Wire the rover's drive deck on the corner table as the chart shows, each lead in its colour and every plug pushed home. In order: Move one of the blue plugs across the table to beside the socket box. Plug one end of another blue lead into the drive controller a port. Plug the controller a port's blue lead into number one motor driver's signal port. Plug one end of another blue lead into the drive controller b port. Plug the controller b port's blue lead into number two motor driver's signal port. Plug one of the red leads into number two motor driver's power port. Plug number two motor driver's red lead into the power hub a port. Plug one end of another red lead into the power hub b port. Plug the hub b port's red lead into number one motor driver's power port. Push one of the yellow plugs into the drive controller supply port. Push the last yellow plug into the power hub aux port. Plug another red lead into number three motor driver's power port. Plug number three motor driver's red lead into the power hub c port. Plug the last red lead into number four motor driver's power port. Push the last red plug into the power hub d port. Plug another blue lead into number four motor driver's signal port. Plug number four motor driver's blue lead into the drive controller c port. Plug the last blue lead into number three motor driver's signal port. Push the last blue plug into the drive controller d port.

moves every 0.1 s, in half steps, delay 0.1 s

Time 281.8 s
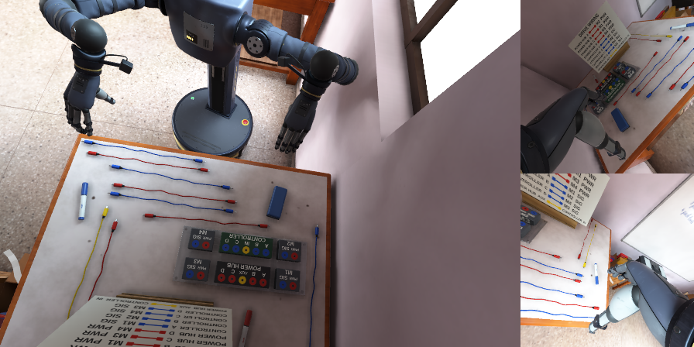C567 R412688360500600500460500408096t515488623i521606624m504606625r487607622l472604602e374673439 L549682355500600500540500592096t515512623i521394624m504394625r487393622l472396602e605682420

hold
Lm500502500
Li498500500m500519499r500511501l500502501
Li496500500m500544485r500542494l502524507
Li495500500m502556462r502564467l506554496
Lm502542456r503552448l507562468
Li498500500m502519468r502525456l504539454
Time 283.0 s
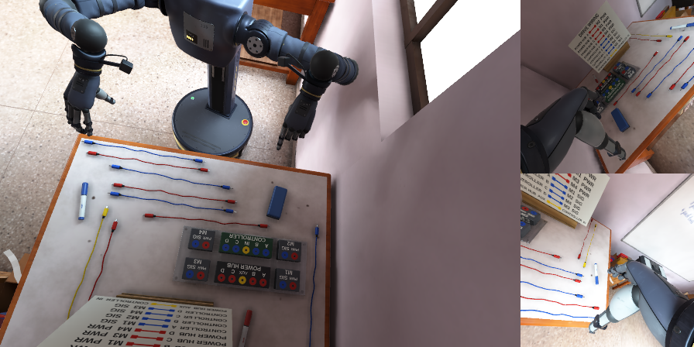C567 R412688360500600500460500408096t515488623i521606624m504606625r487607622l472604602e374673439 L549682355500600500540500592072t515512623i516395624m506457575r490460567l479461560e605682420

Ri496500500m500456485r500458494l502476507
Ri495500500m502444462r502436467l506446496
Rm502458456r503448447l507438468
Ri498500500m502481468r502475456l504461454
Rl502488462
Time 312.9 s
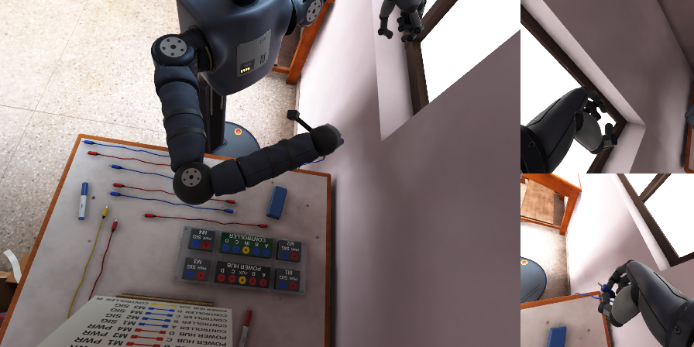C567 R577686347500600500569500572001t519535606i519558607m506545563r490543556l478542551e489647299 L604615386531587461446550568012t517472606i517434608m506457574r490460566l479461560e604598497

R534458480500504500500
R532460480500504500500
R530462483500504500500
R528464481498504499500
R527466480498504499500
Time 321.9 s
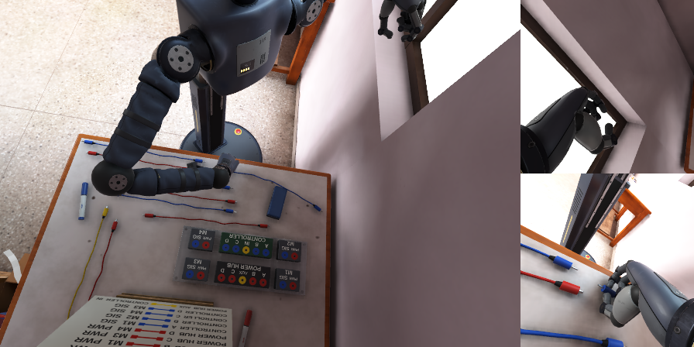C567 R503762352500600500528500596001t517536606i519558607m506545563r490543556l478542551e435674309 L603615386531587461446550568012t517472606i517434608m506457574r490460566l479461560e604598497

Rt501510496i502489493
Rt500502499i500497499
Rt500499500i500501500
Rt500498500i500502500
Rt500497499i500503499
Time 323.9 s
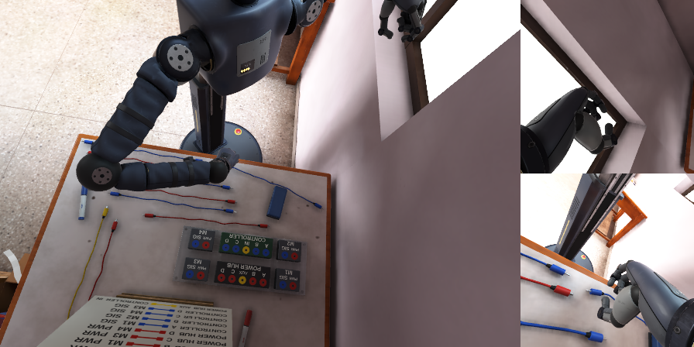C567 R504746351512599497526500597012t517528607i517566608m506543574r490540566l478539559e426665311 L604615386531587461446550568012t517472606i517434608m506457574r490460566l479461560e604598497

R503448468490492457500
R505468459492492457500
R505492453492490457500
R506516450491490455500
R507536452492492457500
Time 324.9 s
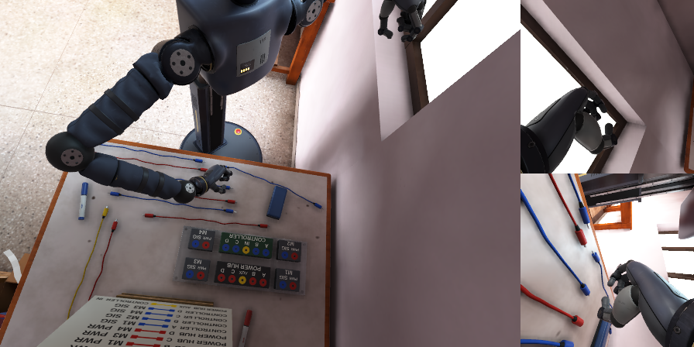C567 R508749333570570490514500599012t517528607i517566608m506543574r490540566l478539560e414662319 L603615386531587461446550568012t517472606i517434608m506457574r490460566l479461560e604598497

hold
hold
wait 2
Re495506506
hold
Re491510511
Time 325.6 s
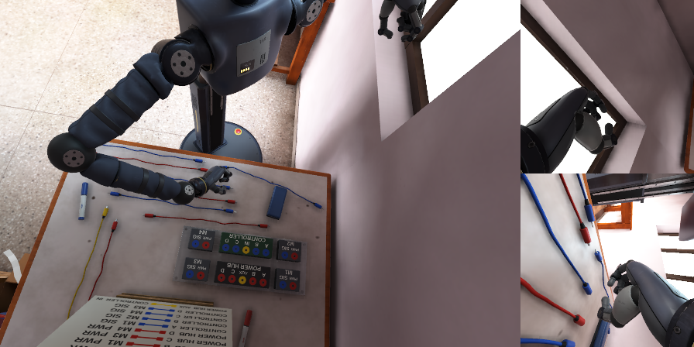C567 R508750334571570491513500599012t517528607i517566608m506543574r490540566l478539560e414663320 L604615386531587461446550568012t517472606i517434608m506457574r490460566l479461560e604599497

Re488516516
hold
Re491514513
Re489518518
Re489518518
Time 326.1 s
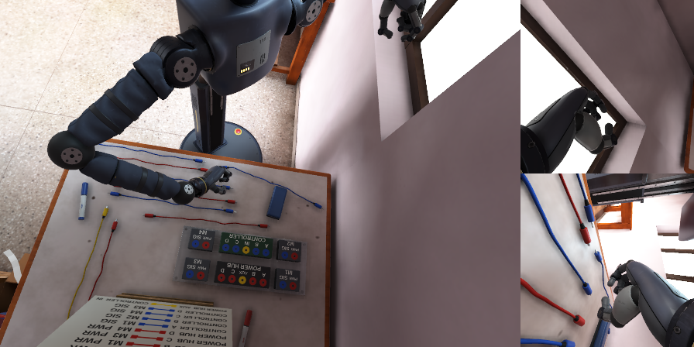C567 R508750334571570491513500599012t517528607i517566608m506543574r490540566l478539560e411668324 L603615386531587461446550568012t517472606i517434608m506457574r490460566l479461560e604598497

Re490518517
Re490518517
Re491520519
Re490522522
Re491526526
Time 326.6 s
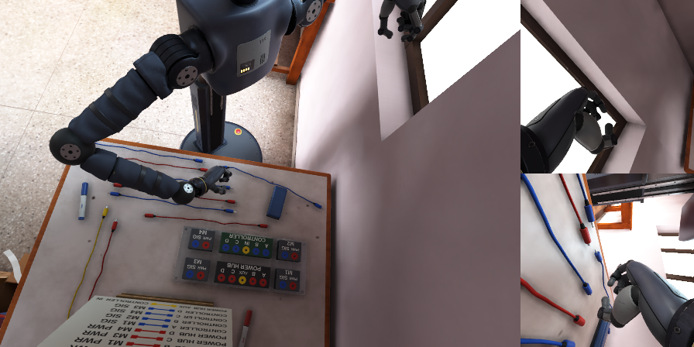C567 R508750334571570491513500599012t517528607i517566608m506543574r490540566l478539560e409673329 L603615386531587461446550568012t517472606i517434608m506457574r490460566l479461560e604598497

Re489528528
Re491526526
hold
hold
hold
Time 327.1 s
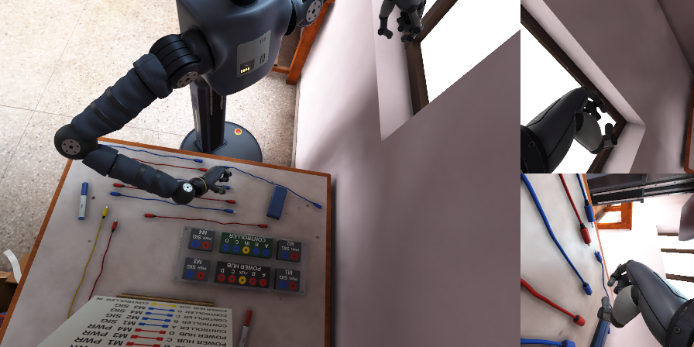C567 R508750334571570491513500599012t517528607i517566608m506543574r490540566l478539560e407678333 L603615386531587461446550568012t517472606i517434608m506457574r490460566l479461560e604599497

R501520502
R499540502
R499546502
R500540500
R500530500
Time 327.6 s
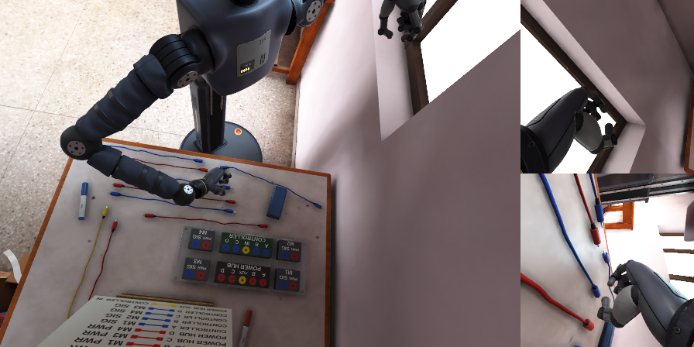C567 R508757334571570491513500599012t517528607i517566608m506543574r490540566l478539560e409684336 L603615386531587461446550568012t517472606i517434608m506457574r490460566l479461560e604599497

R500520500
R500514500500502500500
R500510500
hold
Rt501500500
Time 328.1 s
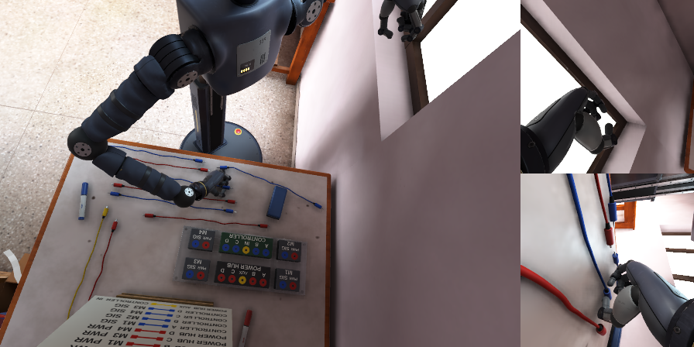C567 R508762334571569490514500599012t517528606i517566608m506543574r490540566l478539560e410687337 L603615386531587461446550568012t517472606i517434608m506457574r490460566l479461560e604598497

hold
Rt501499500
Rt501504500i500496500
R500504500t501505500
Ri501495500
R499506498i501495500
hold
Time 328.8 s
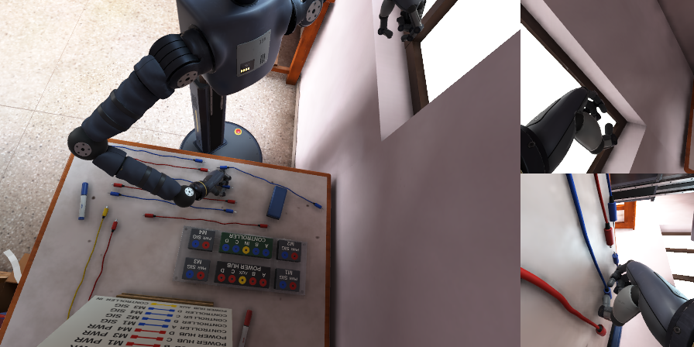C567 R508762334571569490514500599006t517532606i518563608m506543574r490540566l478539560e410687337 L603615386531587461446550568012t517472606i517434608m506457574r490460566l479461560e604599497

Ri501495500
Rt500502500
Ri500495500
R497506497498500501500t500503500
Rt501501499i501497499
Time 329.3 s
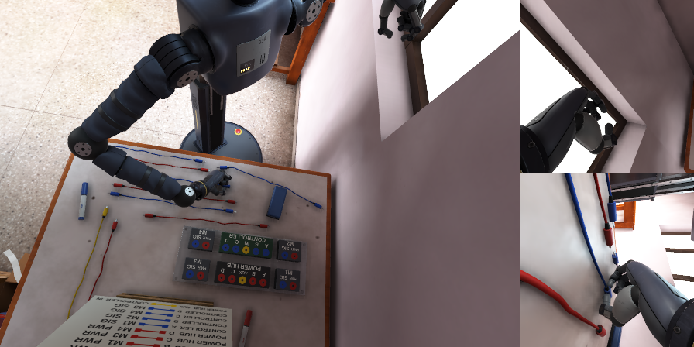C567 R508762334571569490514499599003t517534606i518561608m506543574r490540566l478539560e410687337 L603615386531587461446550568012t517472606i517434608m506457574r490460566l479461560e604599497

Rt502508495i502491495m500500498r500500497l501501498
Rt502515491i503485491m500500497
R499506496t502516491i503484491m500500497r500500497l501500497
Rt502516491i503483490m500500497r500500497l501500498
Rm500500497r500500497l500500498
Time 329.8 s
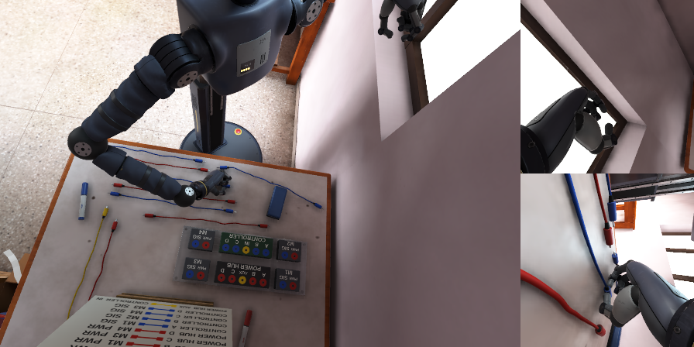C567 R509761334571570490514500599001t517535605i519560607m506543571r490540563l479539557e410687337 L604615386531587461446550568012t517472606i517434608m506457574r490460566l479461560e604599497

R497504497m500500497r500500497l500500498
R499492498m500500497r500500497l500500498
R502478499
R513460502501504504500t502515491i503485491m500500497r500501497l500501498
R524448505502512508500t501511494i502489494m500500497l500501498
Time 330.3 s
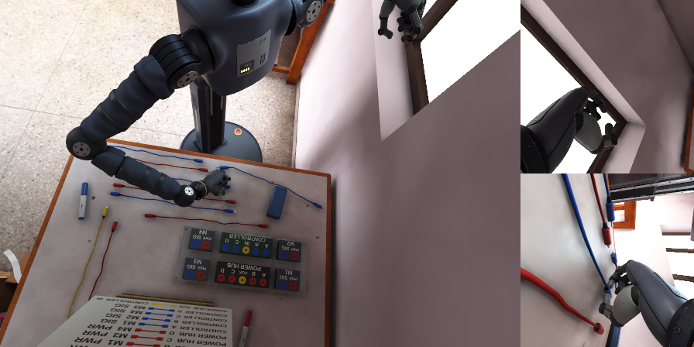C567 R509759334571570490514500599002t518535606i518560607m506543567r490540559l479540554e409684336 L603615386531587461446550568012t517472606i517434608m506457574r490460566l479461560e604599497

R546436507503520516500t500507496i501492496r500501498l500501498e511470466
R565430510504526522500m500501498r500501498l500501498e526486459
R576428511507532525500
R579432514511534524500r499501499l500501499
R582434516514534525500m500501499r499502500
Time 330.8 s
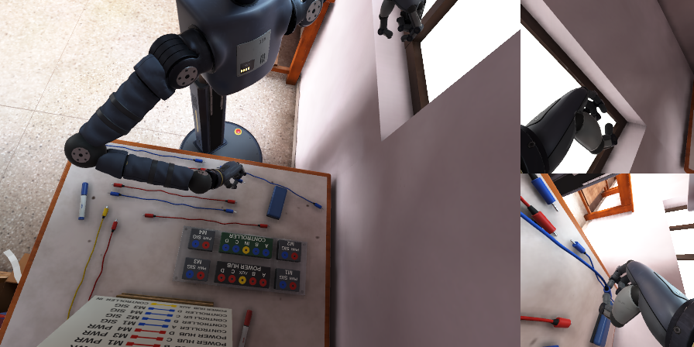C567 R523742336554582479535501594002t518535606i518559607m506544563r490541556l478541551e417684327 L604615386531587461446550568012t517472606i517434608m506457574r490460566l479461560e604598497

R591438519516536527500
R602440520516538527500
R610444520518540526500
R612446520520540525500
R612450520524540524500
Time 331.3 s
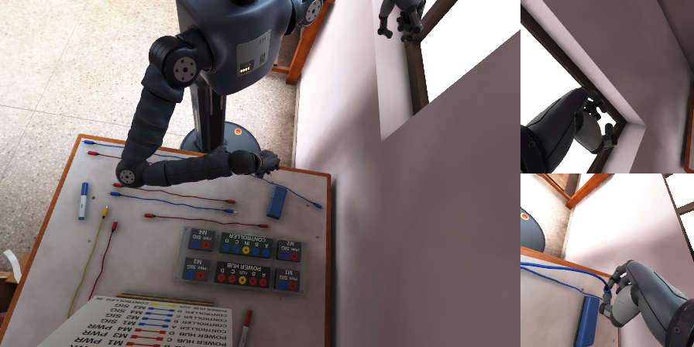C567 R545728340529593478561500579003t517535606i518559607m506545562r490543556l478542551e443700321 L603615386531587461446550568012t517472606i517434608m506457574r490460566l479461560e604598497

R603454512526542524500t501510495i502490495
R586462494527542521500t501508496i502492496r500500499
R561474472530542518500t501510495i502490495
R526488440532544516500t501511494i502489494
R496500414531542514500t501509495i501491495
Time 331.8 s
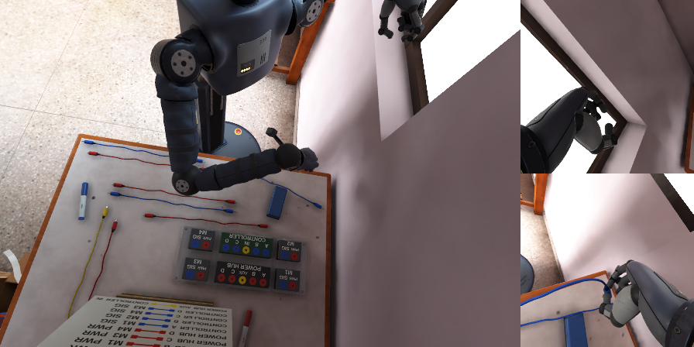C567 R570717340501600499588500547003t517535606i519559608m506545562r490543556l478542551e479703319 L604615386531587461446550568012t517472606i517434608m506457574r490460566l479461560e604598497

R474510395532540509500t500507496i501492496e465500495
R461518386531540508500
R454520384531540506500
R454520384531538506500
R454520384530538502500
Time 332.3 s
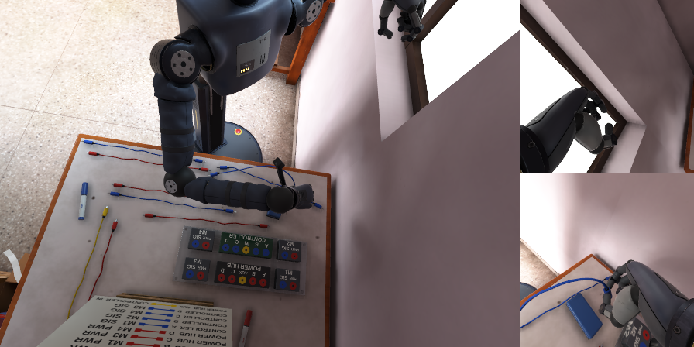C567 R563720315497596526599499515003t517534606i518559608m506545562r490543556l478542551e470702318 L603615386531587461446550568012t517472606i517434608m506457574r490460566l479461560e604598497

R454520384531538499500
R454522386530538497500
R455526388530538495500
R457536394531540493500t501509496i502491495
R461546409531538491500t501511495i502490494
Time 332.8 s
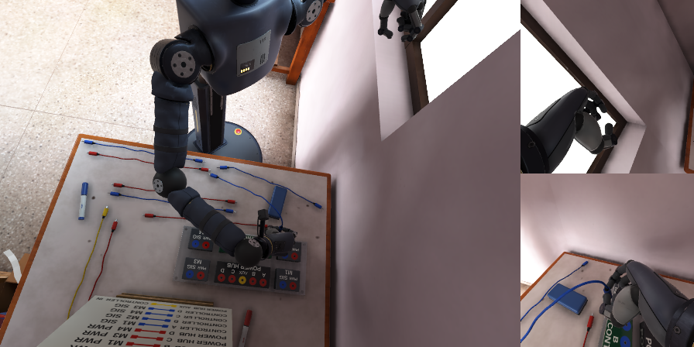C567 R550726283514583554597499476003t517534606i518559608m506545562r490543556l478542551e465699315 L603615386531587461446550568012t517472606i517434608m506457574r490460566l479461560e604598497

R475562443524532491500t502513494i503488493
R490570472517522493500t502514492i503486491
R498560492508512498500t502516491i502484490
R500538500t503516490i501483489
R501518502i503484489
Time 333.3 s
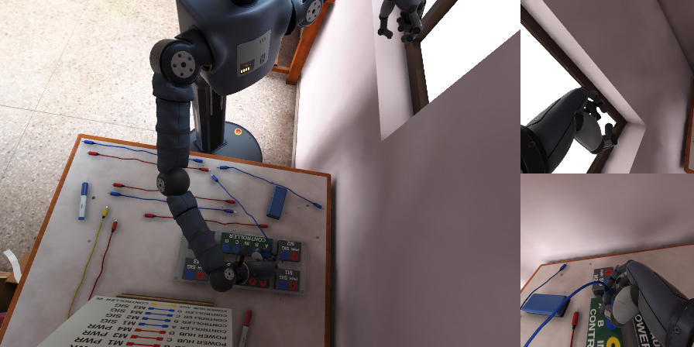C567 R546741272531571563590500456002t517535606i519559608m506545562r490543556l478542551e467702317 L603615386531587461446550568012t517472606i517434608m506457574r490460566l479461560e604598497

R500506500t502512493i502488492
Rt501507496i501492495m500500499r500501499
hold
Ri499492496r500501500
R500500500m500500501
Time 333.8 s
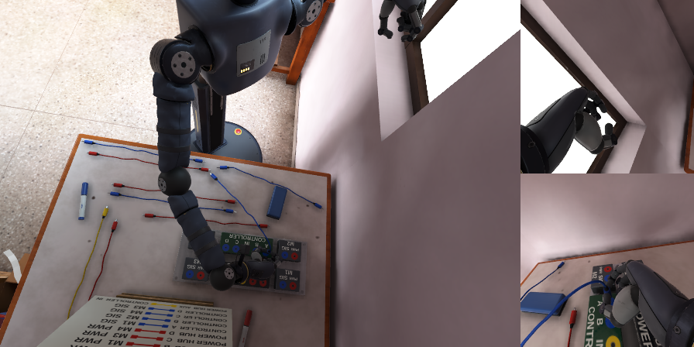C567 R546742272531572563590500456003t517534606i519559607m506545562r490543555l478542551e468702317 L603615386531587461446550568012t517472606i517434608m506457574r490460566l479461560e604598497

R498508501
R497518503
R497520503
R498516501
R500508500
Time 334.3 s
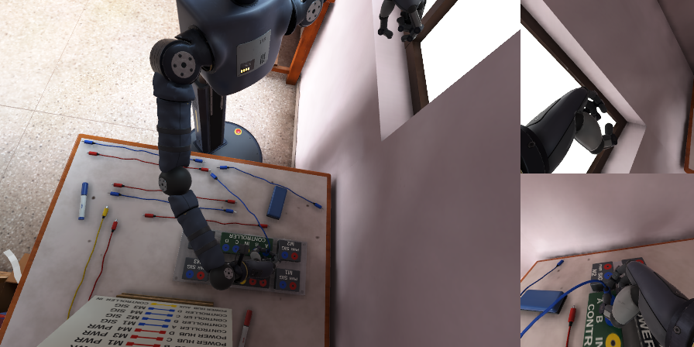C567 R545746272531572563590500456003t517534606i519559608m506545563r490544556l478542551e468703318 L603615386531587461446550568012t517472606i517434608m506457574r490460566l479461560e604598497

hold
hold
hold
R500504500
R500506500
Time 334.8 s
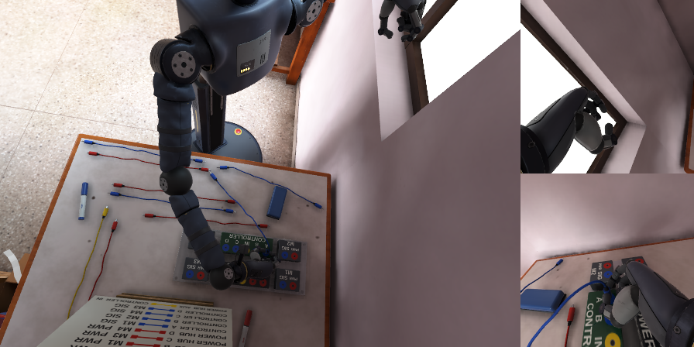C567 R546746272531572562590500456003t518534606i519559608m506545563r490544556l478542551e468703318 L604615386531587461446550568012t517472606i517434608m506457574r490460566l479461560e604598497

Rt501508496i501492495
hold
Rt501510495i502490494
Rt501512494i502488493
R498502501t502515492i503486491
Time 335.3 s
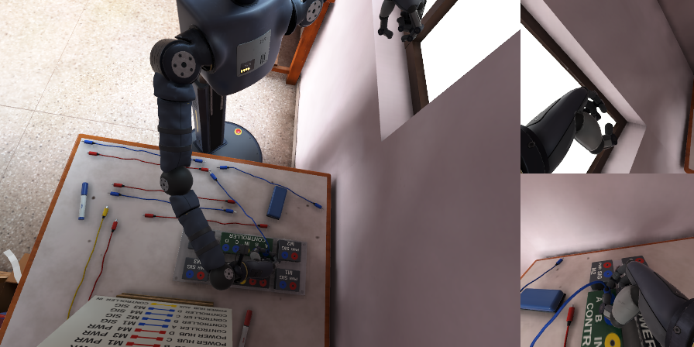C567 R546747272531572562590500456003t518534606i519559607m506545563r490544556l478542551e469703318 L604615386531587461446550568012t517472606i517434608m506457574r490460566l479461560e604598497

R498506499t502513494i503488493
R498510499t502515493i503486492
R498512499t502516491i503484490
R499512498t501517491
R499512498
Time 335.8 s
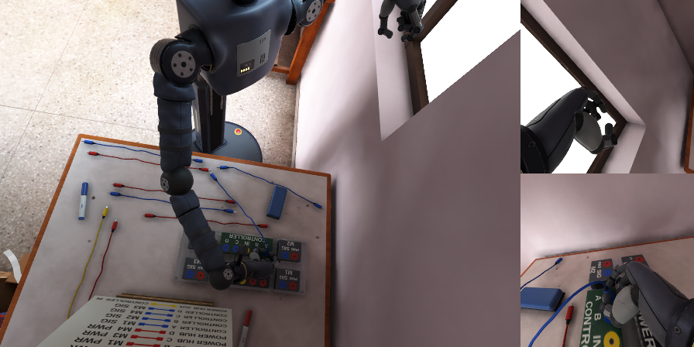C567 R545748272531572562590499456003t518535606i518559607m506545563r490544556l478542551e470702318 L603615386531587461446550568012t517472606i517434608m506457574r490460566l479461560e604598497

R499512498t501517490
R498512499
R496514499
R494514502
R495514504
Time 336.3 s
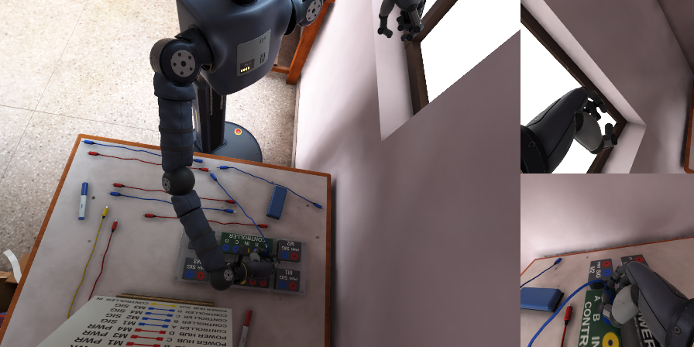C567 R546749272532572562590499456003t520534606i518559607m506545563r490544556l478542551e470702318 L603615386531587461446550568012t517472606i517434608m506457574r490460566l479461560e604598497

R497514503
R499514502
hold
R496510501502500501500
hold
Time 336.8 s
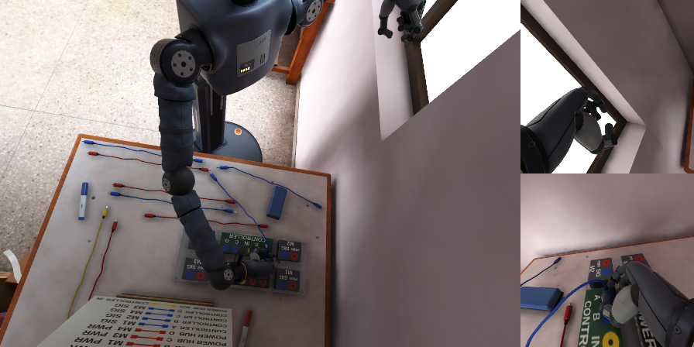C567 R546749272531572562590499456003t519534606i518559607m506545563r490544556l478542551e470702318 L603615386531587461446550568012t517472606i517434608m506457574r490460566l479461560e604598497

R498510501
hold
hold
R496512501t499513493i503487493
R496516501t500505498i501495498
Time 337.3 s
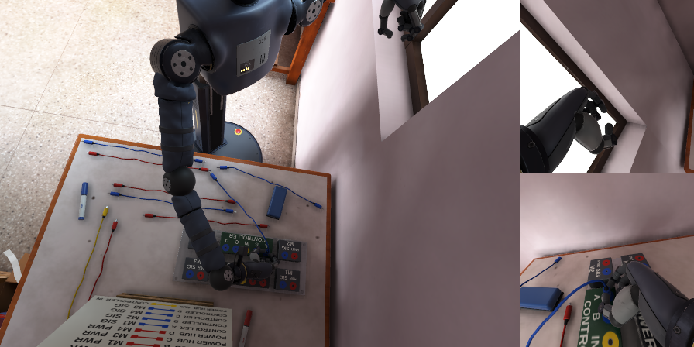C567 R546750272531571563590499456003t520534606i518559607m506545563r490544556l478542551e471702318 L603615386531587461446550568012t517472606i517434608m506457574r490460566l479461560e604598497

R496514501t500499500i500501500
R496508501t500497500i499502500
R498494501t500496501i499503500
R497480497t500495501i499504500
R491456482t499496500i499505500m500499505r500498503l500498504
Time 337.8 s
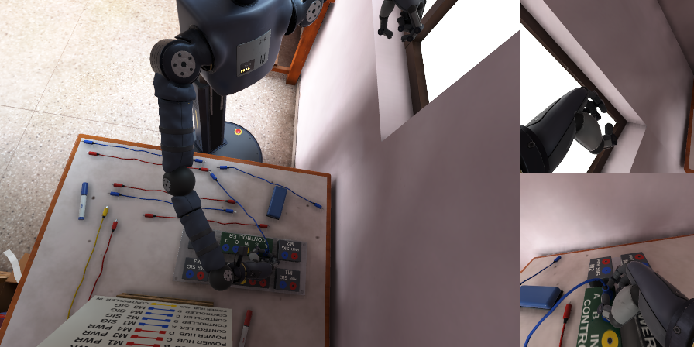C567 R545750272531571563590500456007t520531607i518561607m506545563r490544556l478542551e470702318 L604615386531587461446550568012t517472606i517434608m506457574r490460566l479461560e604598497

R485440471499502502500t498497500m500498507r500496504l500499503
R487438483495512512500m500498507r500498504l501498506
R488440503492522523500m500500506r500499503
R487438518492528529500m500500505l500500503
R486432525491532532500i500500501r500501504l500500502
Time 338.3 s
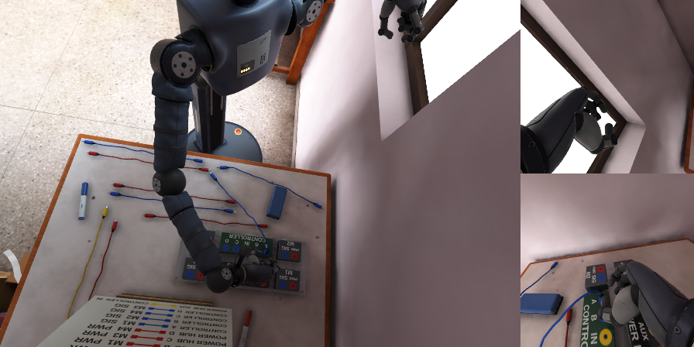C567 R542735268529577556584508446012t518528607i517566607m506543571r490541561l479540557e458700317 L604615386531587461446550568012t517472606i517434608m506457574r490460566l479461560e604598496

R484438532494532535500l500500502
R481446537496532537500l501499502
R475460545498530536500r500500502
R469474551497530534500
R464492556497530534500r500499501
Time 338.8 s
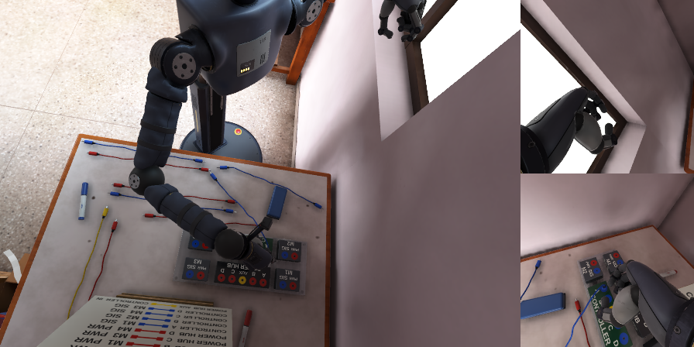C567 R537722276518587545562526426012t518528607i517566608m506543574r490541565l479539559e448696316 L604615386531587461446550568012t517472606i517434608m506457574r490460566l479461560e604598497

R463506561497530534500r500499501
R466520562497530534500
R465528560497530532500
R463532561497530532500
R462530563497530532500e503506503
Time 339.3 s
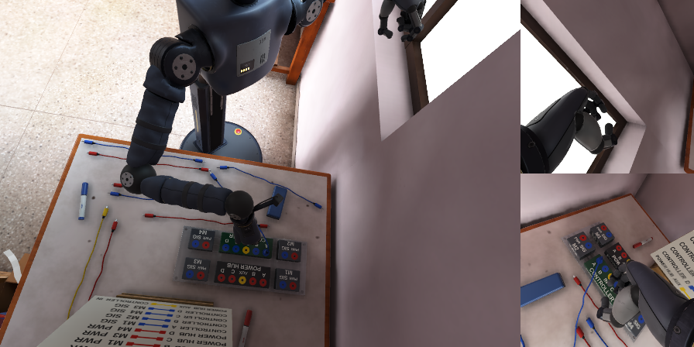C567 R526724292503592539528537411012t518528607i517566608m506543574r490540566l479539559e444695317 L603615386531587461446550568012t517472606i517434608m506457574r490460566l479461560e604598497

R461524567497530532500e505496494
R460518570499530534500e507486488
R461514572501528533500e508462471
R459510574503528532500e510428449
R457510573505530532500e518410441
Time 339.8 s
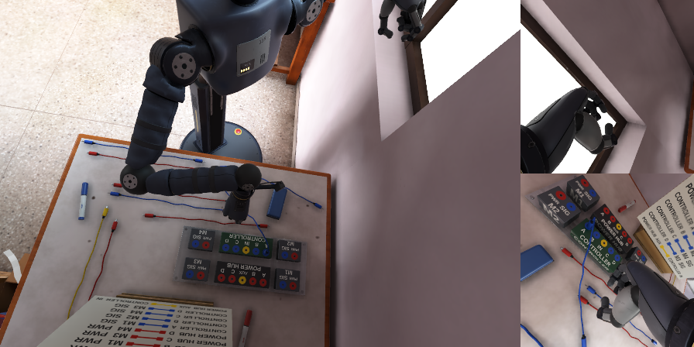C567 R514730312485591538489536408012t518528607i517566608m506543574r490540566l479539559e445688312 L603615386531587461446550568012t517472606i517434608m506457574r490460566l479461560e604598497

R456514571506532534500e532416447
R459520566504530534500e547436459
R463526561500530535500e558458471
R468534553499530538500e565480481
R472542548497530538500e568496489
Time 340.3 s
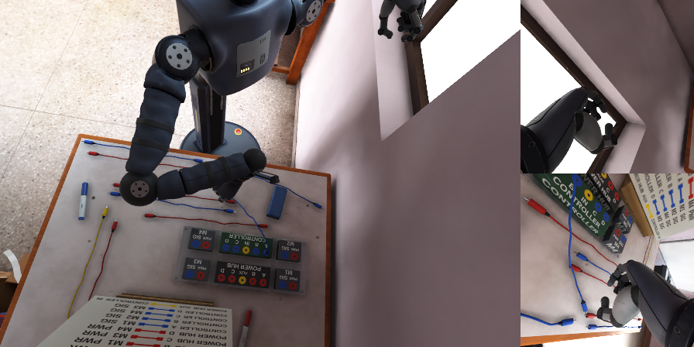C567 R503735330470585544454528416012t518528607i517566608m506543574r490540566l479539559e457674302 L603615386531587461446550568012t517472606i517434608m506457574r490460566l479461560e604598496

R475548545497530538500e566512497
R477548542499530538500e561518503
R480544537499528534500e552518506
R484538530500524529500e542516507
R488528522502518520500e531510506
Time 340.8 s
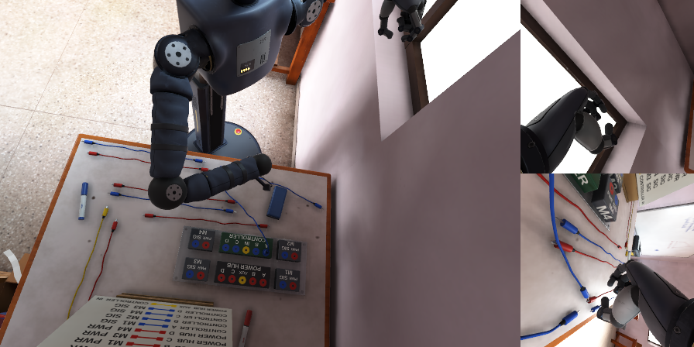C567 R496747341457574552428506431012t518528607i517566608m506543574r490540566l479539559e471677303 L604615386531587461446550568012t517472606i517434608m506457574r490460566l479461560e604598497

R490520515502512514500e521504502
R494510508
R499504502501502502500
hold
hold
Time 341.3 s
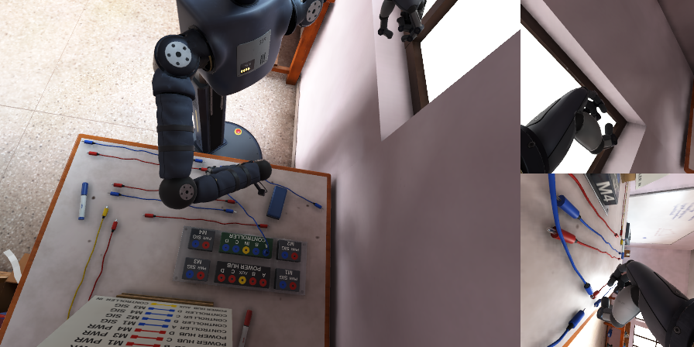C567 R494751344454569556422499437012t518528607i517566608m506543574r490540566l479539559e474678303 L604615386531587461446550568012t517472606i517434608m506457574r490460566l479461560e604598497

R501516502502494499500e517498501
R502534501501486498500e534496503
R502540499499488498500e540496503
R502536499e534496503
R500528500500498500500
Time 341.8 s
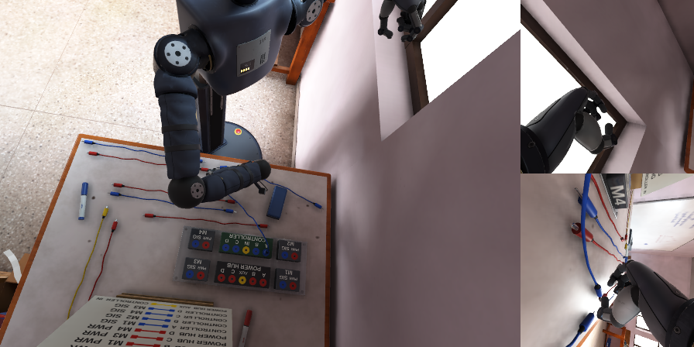C567 R494758344451569553427500432012t518528607i517566608m506543574r490540566l479539559e481678303 L604615386531587461446550568012t517472606i517434608m506457574r490460566l479461560e604599497

R500520500
R498514501
R498510501
hold
hold
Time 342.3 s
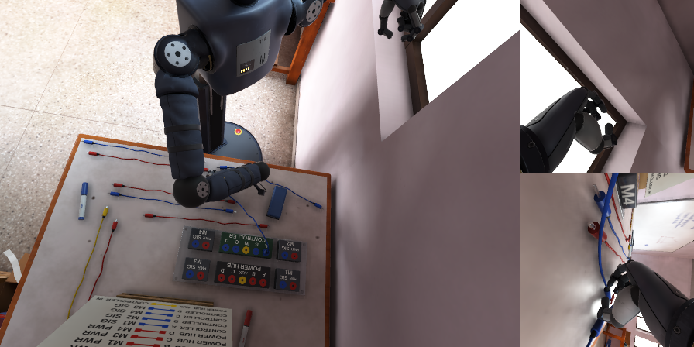C567 R494761344451569553427501431012t517528606i517566608m506543574r490540566l479539559e483679304 L603615386531587461446550568012t517472606i517434608m506457574r490460566l479461560e604598497

R500502500
hold
Rt500504500i500495500
Rt501505500i501495500
R500504500i501494500
Rt500503500i501494500
hold
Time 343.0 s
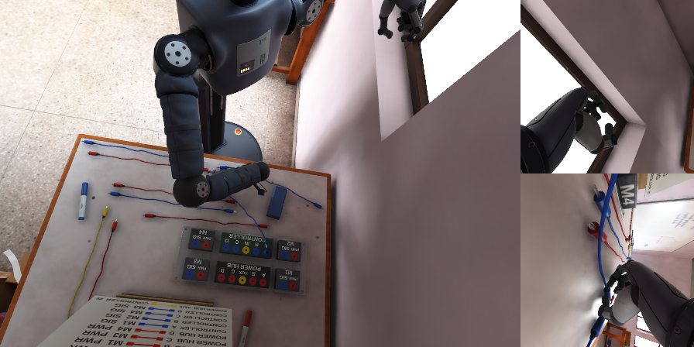C567 R494761344451569553427500431006t517532606i518563608m506543574r490540566l479539559e483679304 L603615386531587461446550568012t517472606i517434608m506457574r490460566l479461560e604598497

Ri501494500
Rt500502500i501494500
hold
Rt501501499i501496498
Rt501508495i502490494m500500498r500500498l500500498
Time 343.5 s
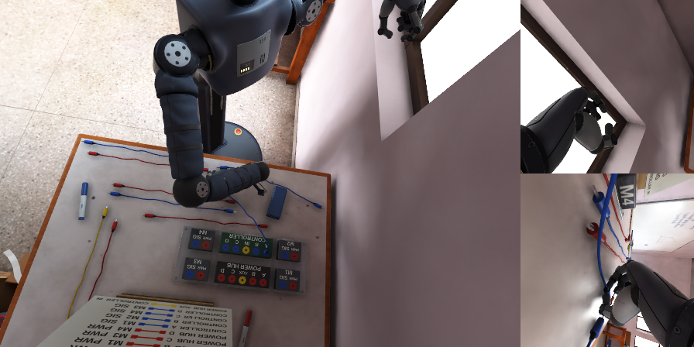C567 R494761344451569553427500431003t517534607i518560609m506543574r490540566l479539559e482679304 L603615386531587461446550568012t517472606i517434608m506457574r490460566l479461560e604598497

Rt502515491i503484490m500500497r500500497
Rt502517490i503483489m500500497l501500497
Rm500500497r500500497
Ri502482489m500500497r500500497l501501497
Rm500500497
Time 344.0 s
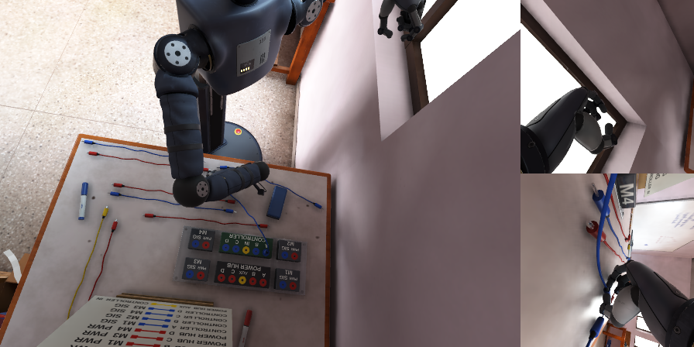C567 R494761344451569553427500432002t517535606i520559608m506543570r490540562l479539556e482679304 L603615386531587461446550568012t517472606i517434608m506457574r490460566l479461560e604598497

R502500499m500500497r500500497l500500498
R502486499t503517490m500500497l500500498
R503468497498498499500m500500497r500501497l500500498
R507452490494496495500t502514492i502485491m500500497l500501498
R519442472488492487500t502509495i501490494m500500497r500501497l500501498
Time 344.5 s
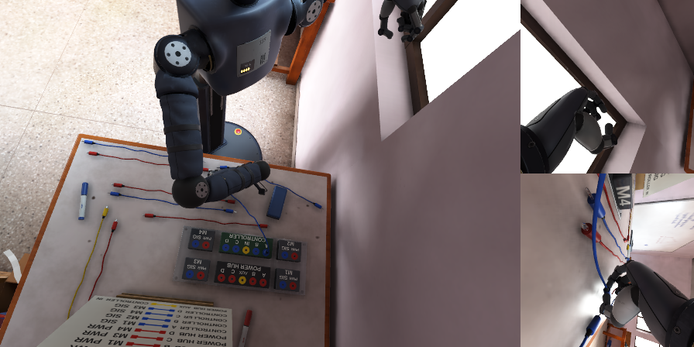C567 R494757343451570551428500431002t517534606i519559608m506543565r490541558l479540553e481675303 L604615386531587461446550568012t517472606i517434608m506457574r490460566l479461560e604599497

R534432444479488479500t502507496i501491495m500501498e491432478
R549432423475484472500r499501499l500501499e504408478
R556440413472482469500t501508496i501492496m500502499e503406482
R558450406472480467500e490424488
R559458404473480466500r500502499l500501500
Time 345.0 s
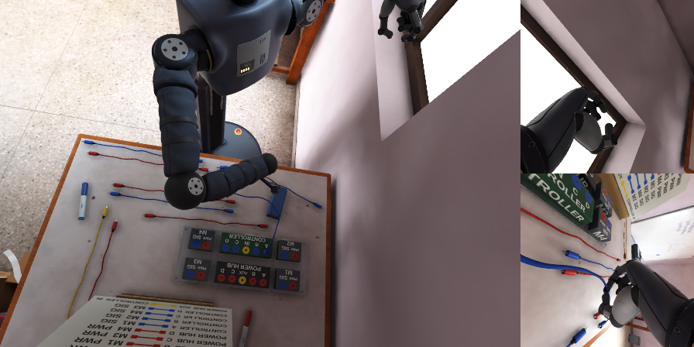C567 R505742327462587532436501423003t518534606i519558608m506545563r490542556l478541551e481658298 L604615386531587461446550568012t517472606i517434608m506457574r490460566l479461560e604598497

R561462403475482466500t501509495i502491495
R561464403477482465500t501511494i502490494
R563466401479482464500t501513493i502488493
R563468401479482462500t501515492i502486492
R562472399479482462500t501517491i503485491
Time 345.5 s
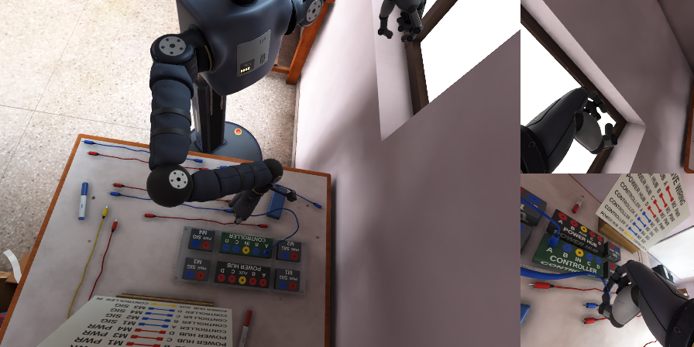C567 R524732298492600506452501412003t518534606i518558608m506546562r490543556l478542551e471646297 L603615386531587461446550568012t517472606i517434608m506457574r490460566l479461560e604598497

R564478398480480460500t502518489i504483489
R564486396482480459500e469498501
R564494396484482459500e475508499
R565498396486482458500e481516499
R565504396488482458500e490526501 Le500500500
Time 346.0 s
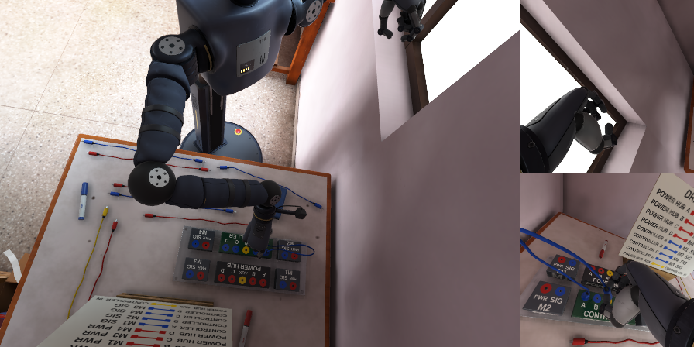C567 R543727270528596491468501405003t518534606i518558608m506546562r490543556l478542551e464647297 L603615386531587461446550568012t517472606i517434608m506457574r490460566l479461560e604598497

R564512396487480456500e496538501
R564520398489480453500e507550502
R553540416491482455500e510564505
R531560449493484462500e503582512
R511572480497490476500e496586516
